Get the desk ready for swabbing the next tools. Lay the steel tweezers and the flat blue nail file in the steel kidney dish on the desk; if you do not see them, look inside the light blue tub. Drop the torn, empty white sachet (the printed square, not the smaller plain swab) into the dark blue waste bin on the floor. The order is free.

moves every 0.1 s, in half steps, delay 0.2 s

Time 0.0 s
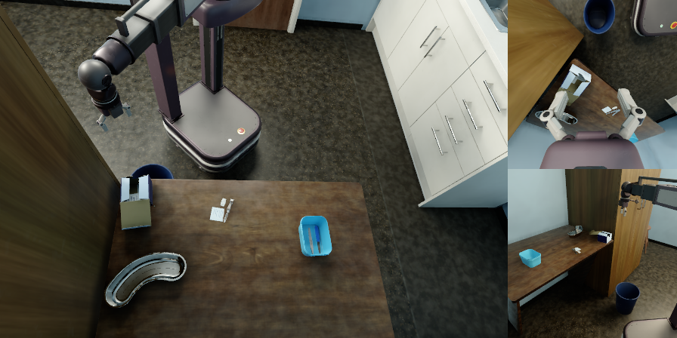C562 R416696381500600500568500573070e426647405

hold
R505500498500498500500
R514500494497494501500
R541500483493484501500
R573498468487472500500
R596498460484464501500
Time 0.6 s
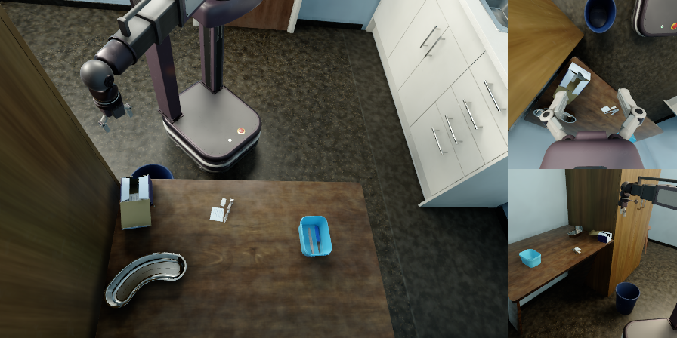C562 R418696380500600498566501575070e428647405

R605496456483460502500
R607496455480458503500
R606494457479458505500
R606494457480460508500
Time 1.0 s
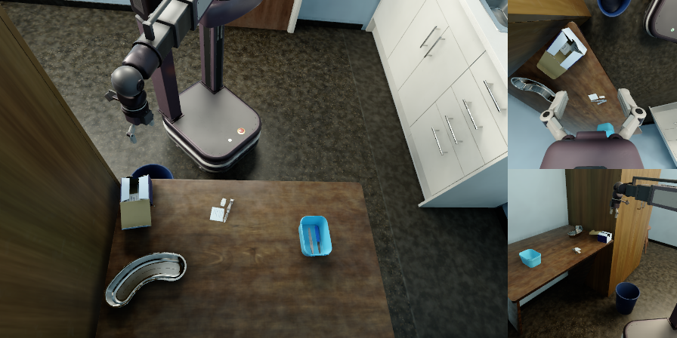C562 R442696370501599484539514591070e449647403

R606492454480460508500
R606492454479458509500
R606490454480458512500
R606488454480460512500
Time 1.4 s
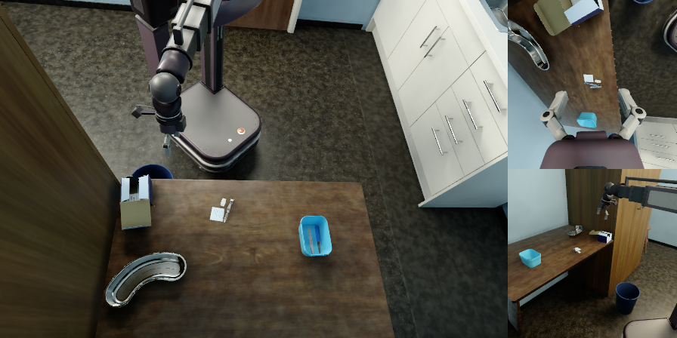C562 R462694362501596472513527595070e463648401

R606488454479460514500
R606486454480460517500
R606486454480460517500
R606484454479460518500
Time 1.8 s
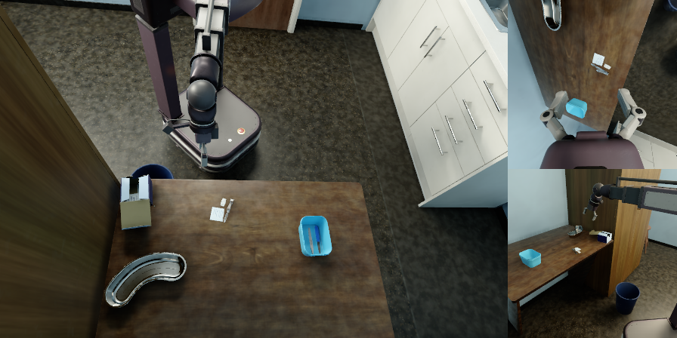C562 R488692351502590457476542588070e487648397

R605484456480460521500
R605482456480462521500
R605482456479462523500
R603480455480462526500
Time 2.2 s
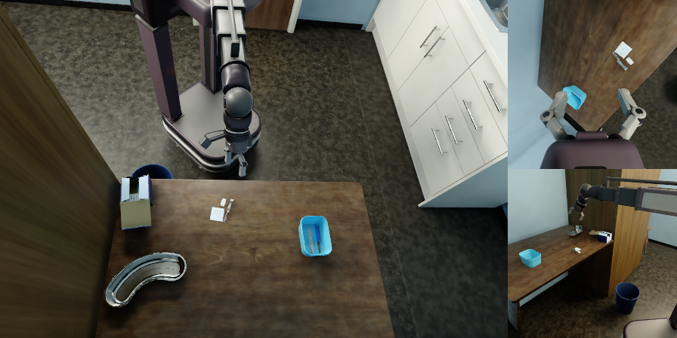C562 R509689342502584446449547572070e502648394

R603480455482462526500
R605480456481464528500
R605478456480464530500
R603478455479464532500
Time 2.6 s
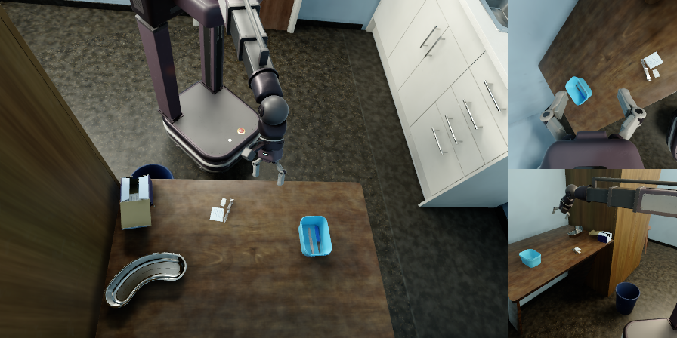C562 R535684331503575434420541543070e526647388

R603476455479466532500
R603476455480468534500
R605476456479468536500
R596476460482472534500
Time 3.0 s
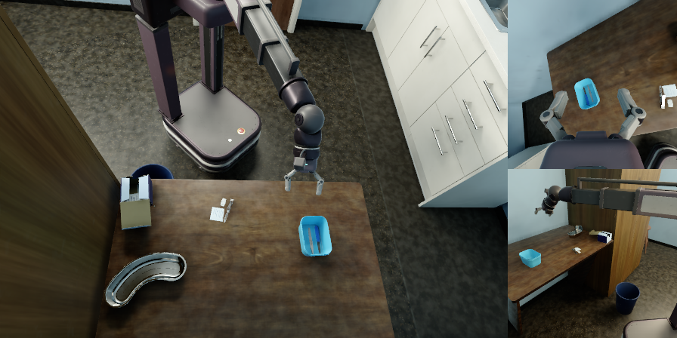C562 R555680322504566425405526518070e541648383

R578480467484476530500
R553486476489484521500
R527492487493492510500
R509496496
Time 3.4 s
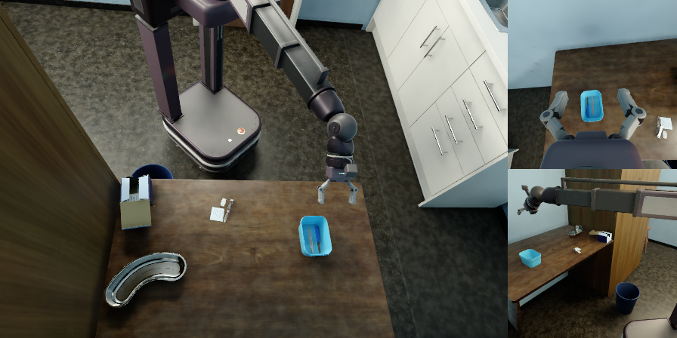C562 R575675314504557418400501496070e561648377

R502498501500498500500
hold
R500500500500500500500
hold
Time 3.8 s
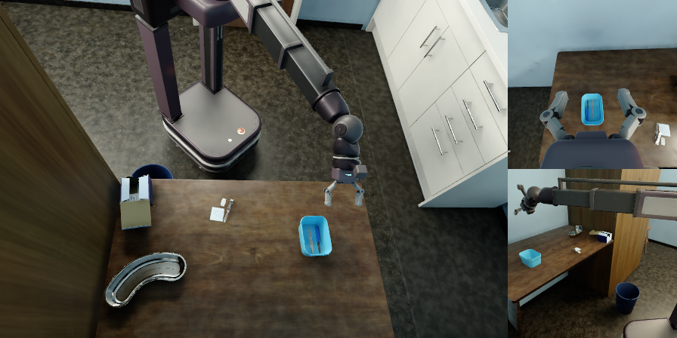C562 R576675313505556417400500494070e562648376

R500504500
R500512500e500514500
R500526500e500526500
R500540500e498538499
R500550500e499544497
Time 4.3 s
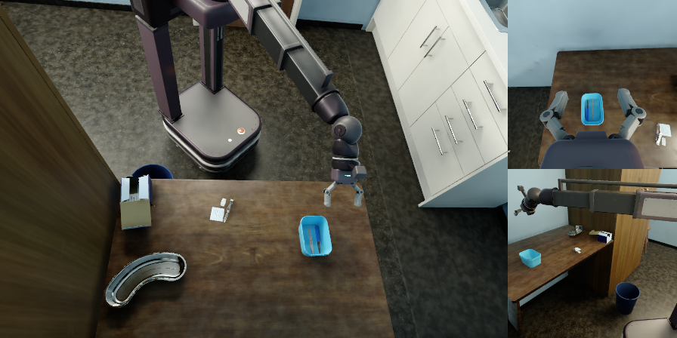C562 R576677313505556417400500494070e562649376

R500558500e500544496
R500556500e500544496
R500552500e499544497
R500550500e498544499
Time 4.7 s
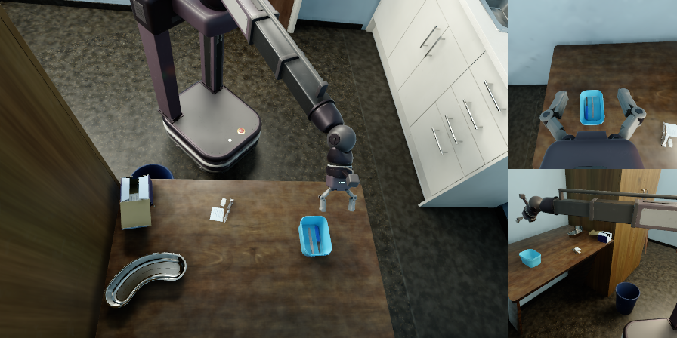C562 R576687313505557418400500494070e562658376

R500548500e500544500
R500550500e500544500
R500552500e499544497
R500552500e499544497
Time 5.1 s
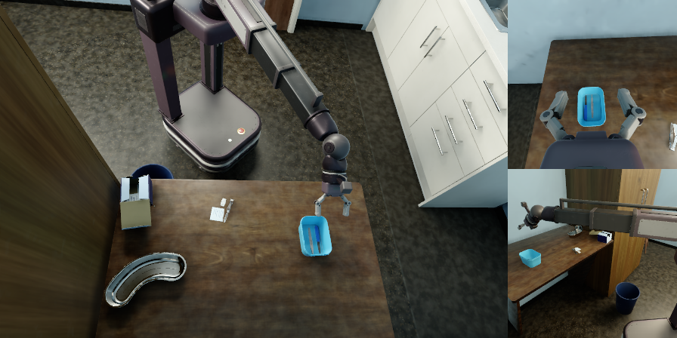C562 R576697313505557418400500494070e562668376

R500550500e500544500
R500546500e500544500
R500538500e499544502
R500526500e499530502
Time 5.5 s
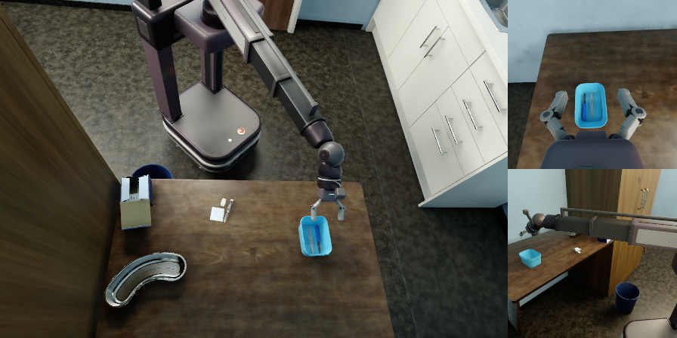C562 R576707313505557418400500494070e562678376

hold
R500500500
hold
hold
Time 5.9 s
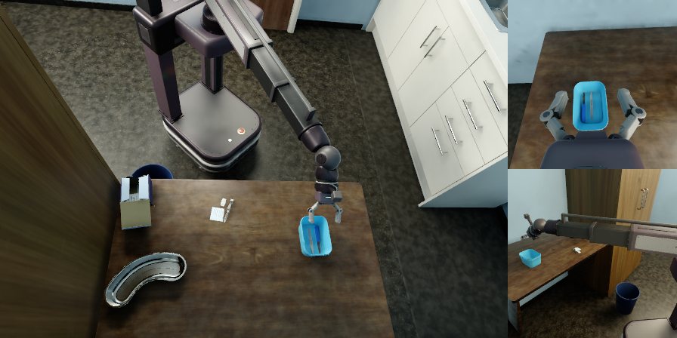C562 R576712313505556417400500494070e562684376

R500502500500500500460
R500506500503502499460
R501514498511502497460
R502536496528504494460
R503554495544508494460
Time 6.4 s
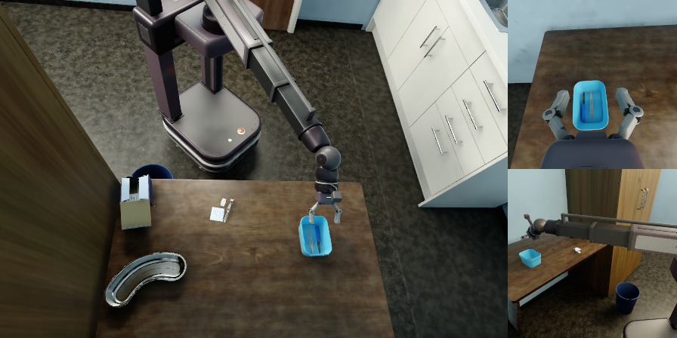C562 R576713313504557418400501495062e562685376

R506562492554508497500
R506558492556504500500
R505550494557500503500
R507542495558496506500
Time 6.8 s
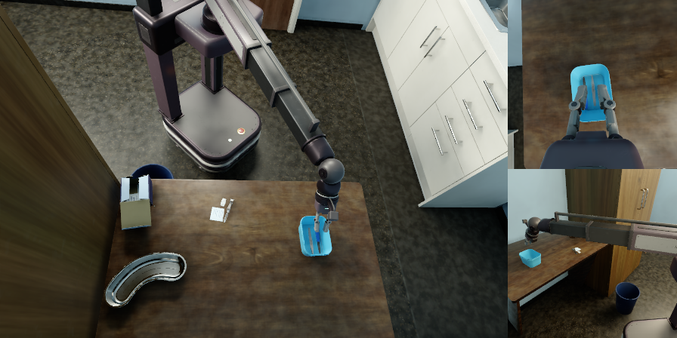C562 R577725312503584445400504501017e564685361

R506532492555494506500
R504522493552492505500
R503512495544492503500
R504504497532494503500
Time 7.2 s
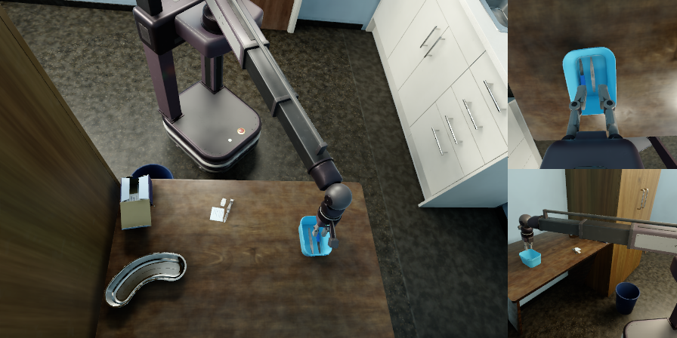C562 R578732310501599483400501498017e567684342

R504502497519496503500
R501500498509498500500
hold
hold
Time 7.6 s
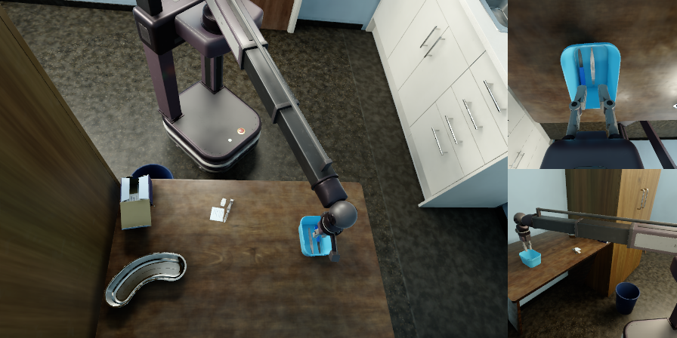C562 R579733310500600500400500494017e569684333

hold
R498500499
R496500498500502500500
hold
hold
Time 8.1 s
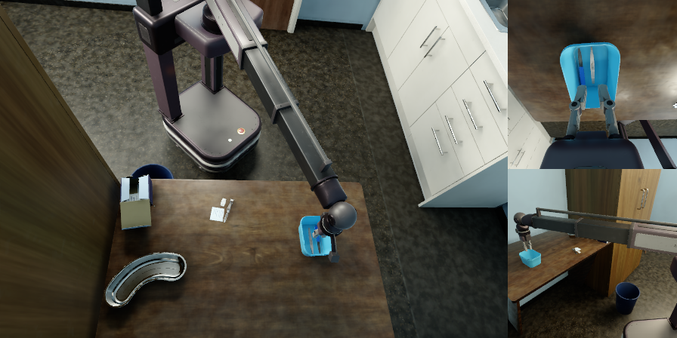C562 R579733309500600500400500495017e568684333

hold
R500504500
R500516500e502516501
R500532500e502532501
R500546500e502542501
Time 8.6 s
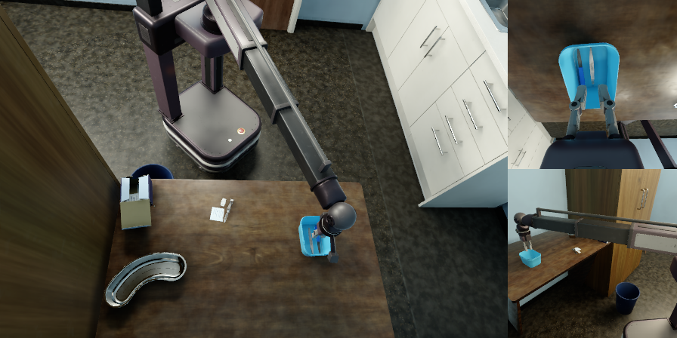C562 R578734309500600500400500495017e568685333

R500556500e502544501
R500556500e502544501
R500556500e502544501
R500556500e502544501
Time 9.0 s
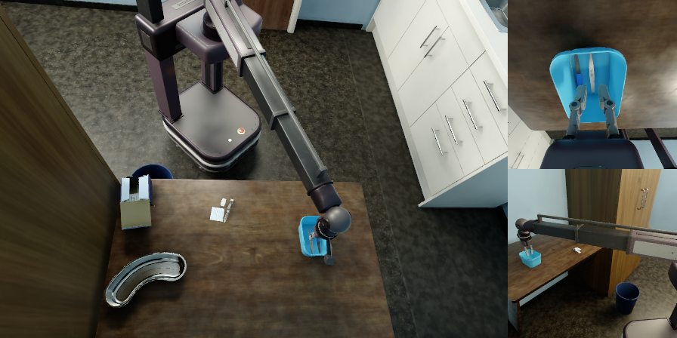C562 R578743309500600500400500495017e568693333

R500554500e502544501
R500544500e502544501
R500526500e502526501
hold
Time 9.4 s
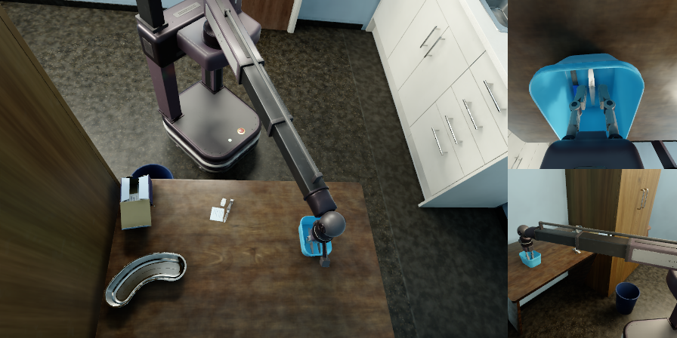C562 R578754309500600500400500495017e568705333

hold
R500500500
R501504498
R500506500
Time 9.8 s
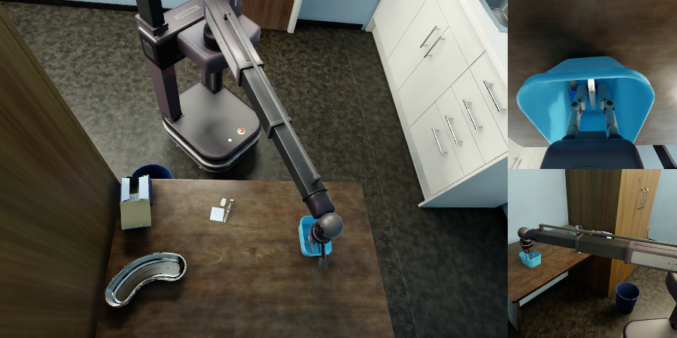C562 R579755309500600500400500495017e568706333

R500504500
hold
hold
R500500500500500500491
R500500500500500500491
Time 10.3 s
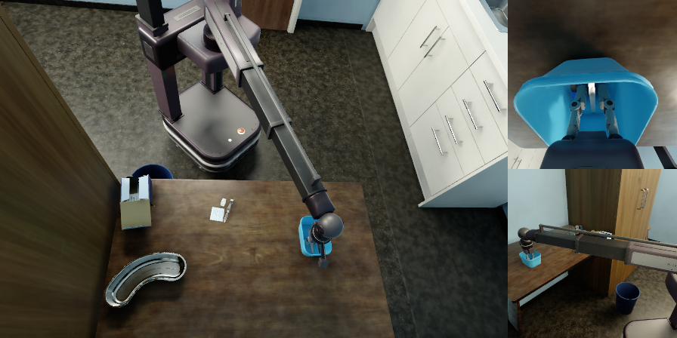C562 R579756309500600500400500495017e568707333

R500500500500500500492
R500500500499500502491
hold
R500500500500500500500
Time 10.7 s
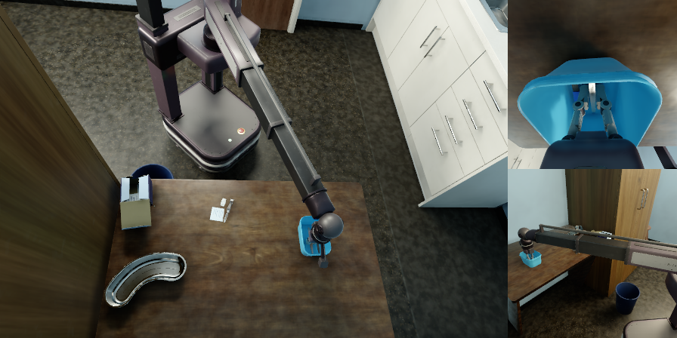C562 R579756309500600500400500495009e568707333

hold
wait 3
R501498498
R501486498e501486498
R500468500e500468500
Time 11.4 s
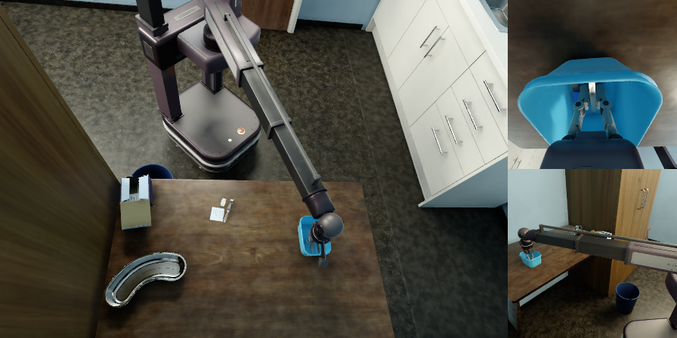C562 R579756309500600500400500495008e568707333

R499452502e500458500
R500444500e500454500
R500440500e500456500
R500444500e500456500
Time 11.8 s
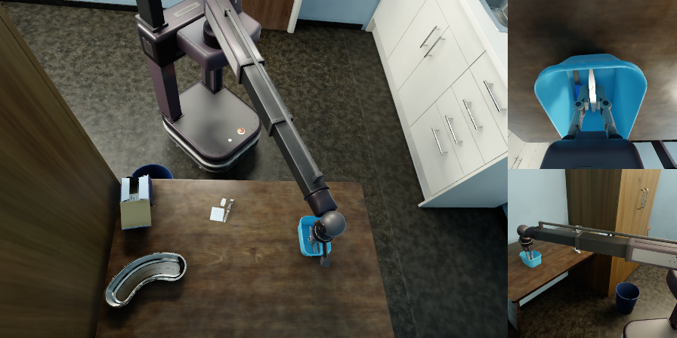C562 R579750309500600500400500495008e568701333

R500442500e500456500
R500446500e500456500
R500454500e500456500
R500470500e500472500
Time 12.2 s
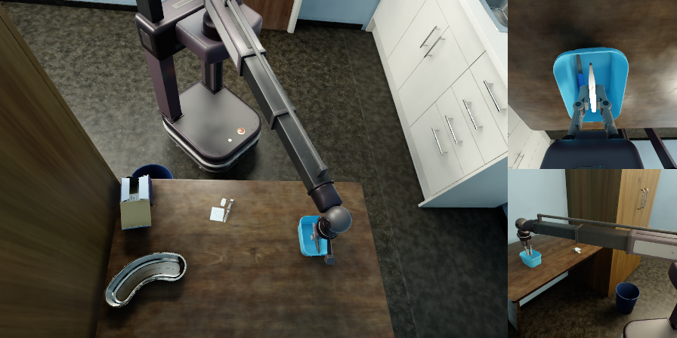C562 R579740309500600500400500495008e568691333

hold
hold
hold
hold
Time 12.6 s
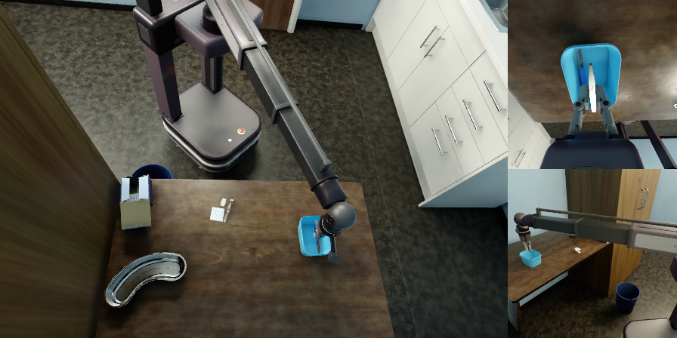C562 R579734309500600500400500495008e568685333

R496500500498500499500
R489500499496502500500
R469500495493504501500
R447500490488508501500
